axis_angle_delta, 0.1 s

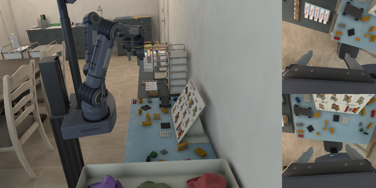R 372 68 423, 0 0 -100, 0 -100 0, 110. L 345 495 373, 0 0 -100, 0 -100 0, 110. Base. Camera 163 -1323 883, 13 90 -42, 98 -17 -7

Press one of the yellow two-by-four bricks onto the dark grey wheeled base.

right position: -0.1 0.2 0.0; rotation: -0.19 -0.98 0.05 0.1
left position: -0.1 0.2 0.0; rotation: -0.16 -0.98 0.08 0.1
base: 2.5 4.8 4.0
